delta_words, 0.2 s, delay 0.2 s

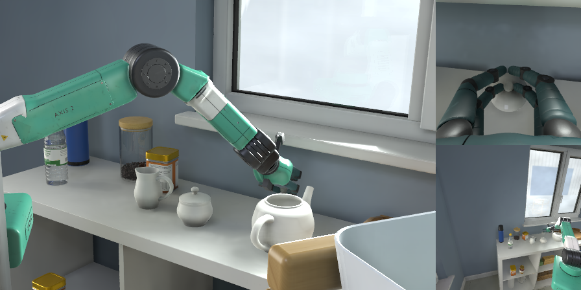R 182 525 1508, 37 58 72, 89 -1 -45, 1, tips 19 -10 145, 18 7 143, -18 16 146, -18 -16 146. Camera 607, 0 27 96, 100 -2 0

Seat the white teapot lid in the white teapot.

R left 17 up 67 near 65 ccw 2 tipleft 1 close 1t500500500i500500500m500491497r500508497
